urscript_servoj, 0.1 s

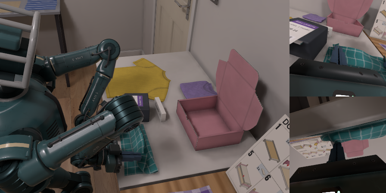R joints 112 -8 -144 137 -151 107 -17, 400 -77 46, 97 -1 -26, 1 100 -1, 2. L joints 103 8 -140 137 12 -110 145, 418 91 46, 97 0 -25, 0 -100 1, 2. Torso joints 252. Base. Camera 249 -710 830, 20 76 -61, 97 -23 3
servoj([1.9599, -0.1476, -2.5135, 2.3929, -2.6414, 1.8704, -0.3050]) # right
rq_move(251) # right
servoj([1.8031, 0.1466, -2.4397, 2.3839, 0.2144, -1.9120, 2.5317]) # left
rq_move(251) # left
set_torso([0.252])
set_base([0.000, 0.000, 0.0000])

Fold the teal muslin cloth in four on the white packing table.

servoj([2.0591, -0.0674, -2.4603, 2.4014, -2.5932, 1.7125, -0.3955]) # right
rq_move(255) # right
servoj([1.8432, 0.2633, -2.3519, 2.3994, 0.2665, -1.7927, 2.4125]) # left
rq_move(255) # left
